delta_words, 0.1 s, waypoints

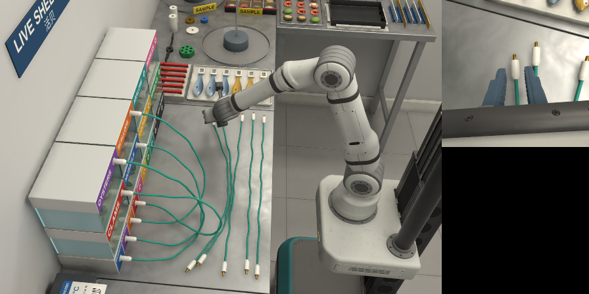R -14 1126 1199, -19 76 61, 95 0 30, 24. Base. Camera 1181, 1 73 68, 100 -1 0

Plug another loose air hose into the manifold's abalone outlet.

R left 2 down 2 away 2 tipaway 0
